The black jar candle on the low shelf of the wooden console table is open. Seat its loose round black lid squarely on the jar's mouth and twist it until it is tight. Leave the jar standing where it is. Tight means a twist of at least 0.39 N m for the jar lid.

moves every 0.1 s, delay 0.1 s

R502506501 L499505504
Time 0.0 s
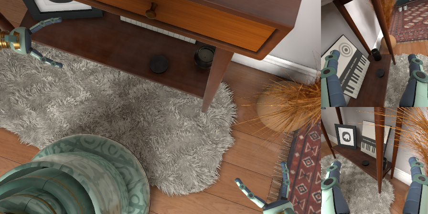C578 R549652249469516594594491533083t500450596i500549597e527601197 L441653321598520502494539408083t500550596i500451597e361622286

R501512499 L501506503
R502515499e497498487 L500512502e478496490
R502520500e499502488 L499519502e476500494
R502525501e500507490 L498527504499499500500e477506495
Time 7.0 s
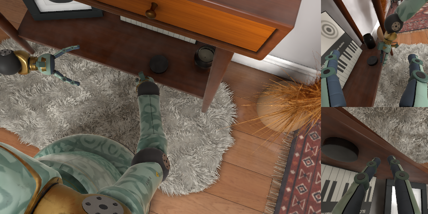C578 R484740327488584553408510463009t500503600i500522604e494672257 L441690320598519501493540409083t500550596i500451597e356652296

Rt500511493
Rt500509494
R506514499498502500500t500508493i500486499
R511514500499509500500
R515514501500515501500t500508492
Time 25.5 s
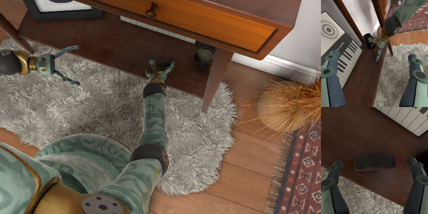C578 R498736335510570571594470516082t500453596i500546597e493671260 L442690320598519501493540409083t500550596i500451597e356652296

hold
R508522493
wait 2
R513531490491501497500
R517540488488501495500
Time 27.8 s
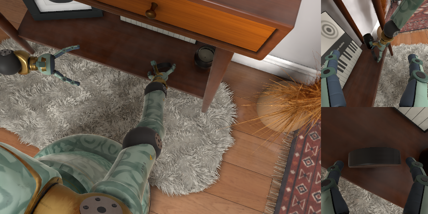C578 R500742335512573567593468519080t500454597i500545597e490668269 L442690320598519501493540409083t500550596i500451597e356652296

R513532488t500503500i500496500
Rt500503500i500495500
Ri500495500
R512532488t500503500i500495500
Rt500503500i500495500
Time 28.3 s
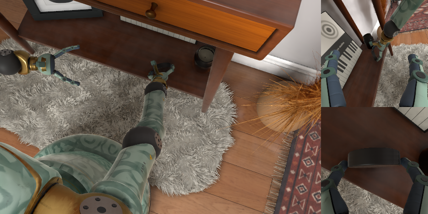C578 R500742335512573567593468519065t500461597i500537597e490668269 L442690320598519501493540409083t500550596i500451597e356652296

Rt500502500i500501500
R513532488t500505501i500490501
Rt500512501i500479499
Rt500518500i500470496
hold
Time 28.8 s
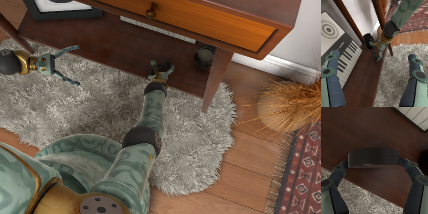C578 R500742335512573567593468519062t500462597i500535597e490668269 L442690320598519501493540409083t500550596i500451597e356652296

Rt500520499i500471495
hold
hold
hold
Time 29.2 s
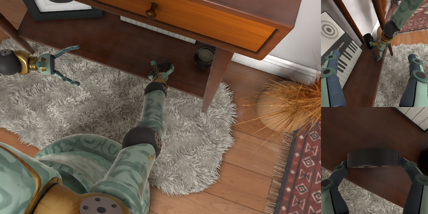C578 R500742335512573567593468519061t500463597i500535597e490668269 L441690320598519501493540409083t500550596i500451597e356652296

hold
R513530489
R513529489
R513527489
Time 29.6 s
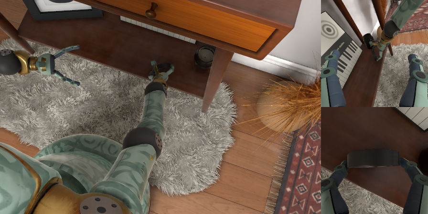C578 R500741335512573567593468519061t500463597i500534597e490668269 L442690320598519501493540409083t500550596i500451597e356652296

R513526488
R513525487
R513525487
hold
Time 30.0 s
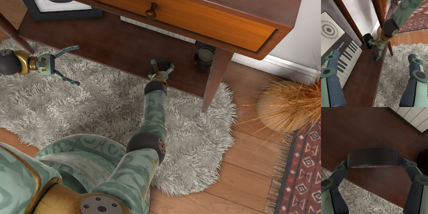C578 R500740335512573567593468519061t500463597i500535597e492669266 L442690320598519501493540409083t500550596i500451597e356652296

hold
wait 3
R512527489
R512526489
hold
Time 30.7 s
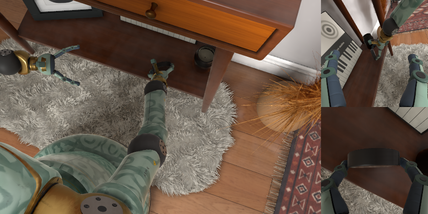C578 R500739336512573567593468519061t500463597i500535597e492669265 L442690320598519501493540409083t500550596i500451597e356652296

hold
R512528489494502499500
R512526489494501498500e512507476
R512518491493497493500
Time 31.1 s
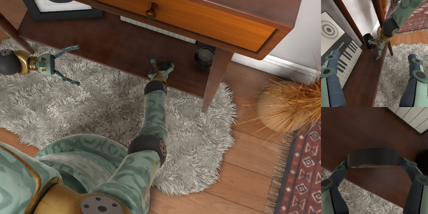C578 R500739335512573567593468519061t500463597i500535597e492669265 L442690320598519501493540409083t500550596i500451597e356652296

R512509494493492487500
R514504496493486480500
R515501498493481475500
R516500500492480472500
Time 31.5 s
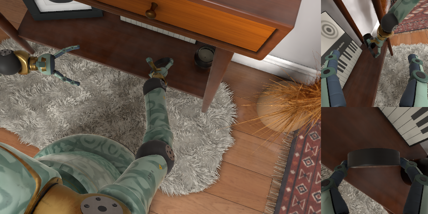C578 R500734336514572568582453533061t500463597i500535597e497669262 L442690320598519501493540409083t500550596i500451597e356652296

R516499502492480471500
R517499502492480472500
R518498503491480472500
R519499504491480471500
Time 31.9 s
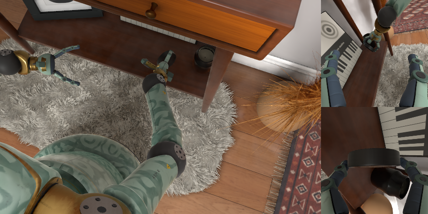C578 R504727338522570568537430561061t500463597i500535597e503667261 L442690320598519501493540409083t500550596i500451597e356652296

R520499504491480471500e530488492
R522500504490481472500
R524501504489481472500
R525502505488481471500
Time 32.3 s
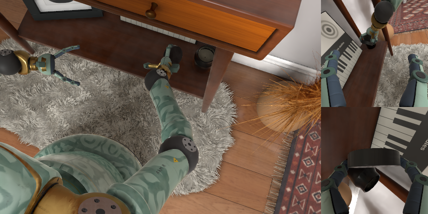C578 R509722339529568568485433573061t500463597i500535597e509663263 L442690320598519501493540409083t500550596i500451597e356652296

R527503505488482471500
R529504504488483471500
R530505504487483470500
R531506504486483470500
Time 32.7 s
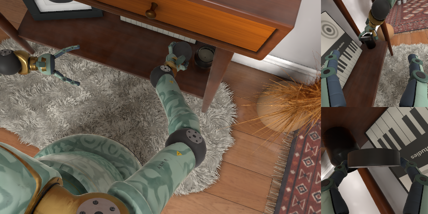C578 R516719341536565567440461570061t500463597i500535597e513659267 L442690320598519501493540409083t500550596i500451597e356652296

R534507504486484472500
R542508504489489477500
R550510503492495482500e522485494
R555513501494501488500
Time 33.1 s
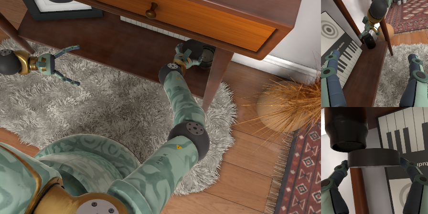C578 R525718342541562567417496556061t500463597i500535597e514655270 L442690320598519501493540409083t500550596i500451597e356652296

R557514500
R554514498498506495500
R550513497498507494500
R544511497
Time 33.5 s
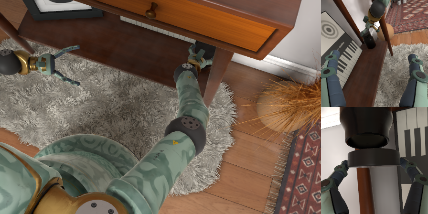C578 R534720342542562566415500553061t500463597i500535597e512655273 L442690320598519501493540409083t500550596i500451597e356652296

hold
R537510496
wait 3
R538510496
hold
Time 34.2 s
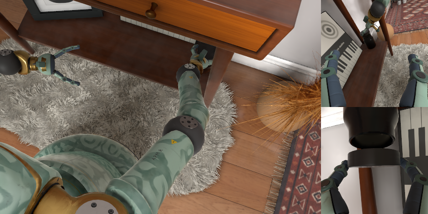C578 R536720342542562566415500553061t500463597i500535597e512655273 L442690320598519501493540409083t500550596i500451597e356652296

R538511497
hold
R537510496
hold
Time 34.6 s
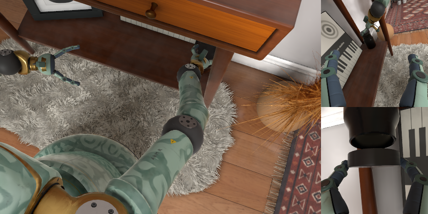C578 R536720342542562567415500553061t500463597i500535597e511655273 L442690320598519501493540409083t500550596i500451597e356652296

R537512495
R536515495498506493500
R537516495498505492500
R538516495
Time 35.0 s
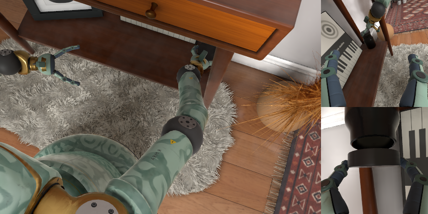C578 R536721342542562567415500553061t500463597i500535597e511656273 L442690320598519501493540409083t500550596i500451597e356652296

R538516496498506493500
R538515497
R538514497
hold
